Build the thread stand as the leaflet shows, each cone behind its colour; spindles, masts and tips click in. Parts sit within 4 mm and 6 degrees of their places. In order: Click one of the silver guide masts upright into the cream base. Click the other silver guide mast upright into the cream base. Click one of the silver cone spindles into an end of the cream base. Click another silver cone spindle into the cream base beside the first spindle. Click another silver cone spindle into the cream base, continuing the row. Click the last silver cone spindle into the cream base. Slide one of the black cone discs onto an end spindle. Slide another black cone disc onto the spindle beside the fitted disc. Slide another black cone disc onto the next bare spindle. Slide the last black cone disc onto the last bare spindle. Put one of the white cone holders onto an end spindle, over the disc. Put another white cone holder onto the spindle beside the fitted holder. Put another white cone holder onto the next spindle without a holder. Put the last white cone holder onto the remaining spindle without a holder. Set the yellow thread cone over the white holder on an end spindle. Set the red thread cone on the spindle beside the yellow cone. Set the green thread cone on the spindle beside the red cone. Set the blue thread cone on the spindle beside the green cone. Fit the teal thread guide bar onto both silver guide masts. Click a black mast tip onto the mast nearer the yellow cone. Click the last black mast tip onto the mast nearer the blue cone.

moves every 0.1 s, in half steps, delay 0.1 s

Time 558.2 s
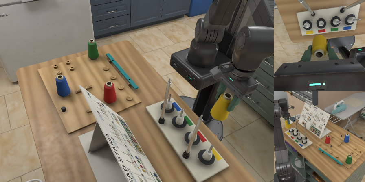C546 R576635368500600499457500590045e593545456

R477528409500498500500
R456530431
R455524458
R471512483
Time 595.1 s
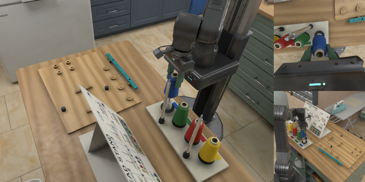C546 R540646405499600499455500589045e584540472

R501542502
R501552502
R501556502
R501548502
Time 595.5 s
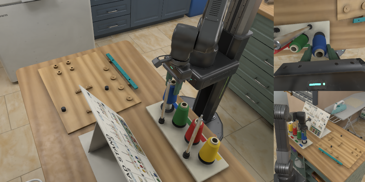C546 R540656405499600500455500589045e582541468

R501538502
R501526502
R501516502
R499506502
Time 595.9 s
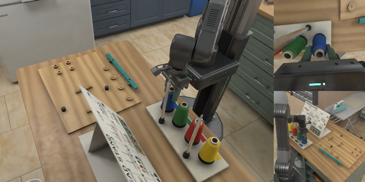C546 R540664405499600500455500589045e580543462

hold
hold
R501500502500500500516
R501498502
hold
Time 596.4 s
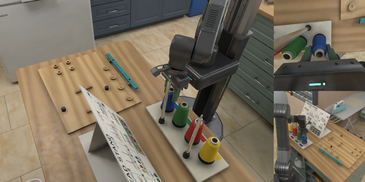C546 R539665405499600499455500589045e579544462

hold
R501496502
R501494502
R501484502
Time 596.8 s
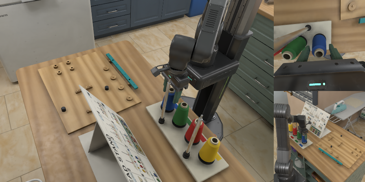C546 R539664405499600499455500589061e580544462

R499468504
R493444512500506500500
R483428523500514500500
R471436537500524500500
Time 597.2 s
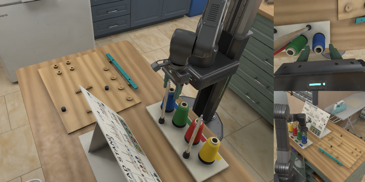C546 R539657406499600499457500590061e581542467

R459456548500532500500
R455476554500536500500
R455490554500536500500
R456502553502536499500
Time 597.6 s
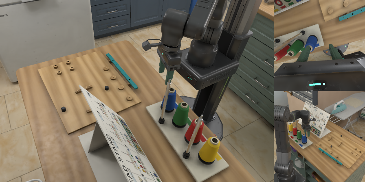C546 R531647415499600499478501597061e582539476

R456508553502536499500
R456512553501536502500
R456514553501536502500
R456518553500536500500
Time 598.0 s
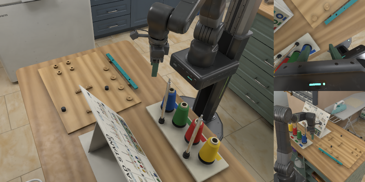C546 R521648427499600500505500600061e579539479

R456522553500536500500
R456522553501536502500
R456524551501536502500
R456526551500536500500
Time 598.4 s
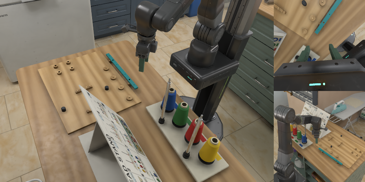C546 R511653439499600500533500594061e574540479

R456528553500536500500
R456530553501536502500
R456532553501536502500
R458534553500534500500
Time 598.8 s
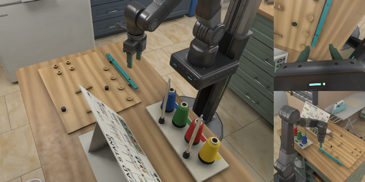C546 R501659450499600500558500582061e567541479

R458534551500534500500
R458536551501536502500
R459536548501534502500
R469530538500524500500
